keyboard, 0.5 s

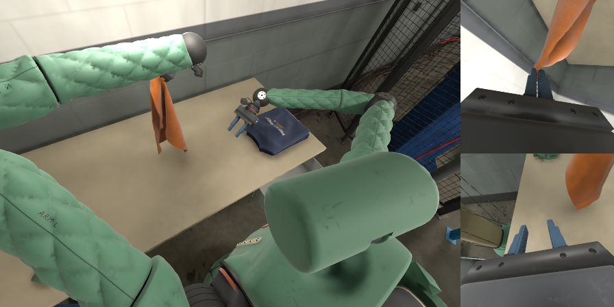R 86 772 661, -59 58 -57, -70 0 72, 40. L -214 461 653, -65 64 41, -31 28 -91, 4. Base. Camera 1828, 7 82 57, 100 -9 0

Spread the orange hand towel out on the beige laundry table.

L> a1 f10 w6 k10 e7 j13 x4
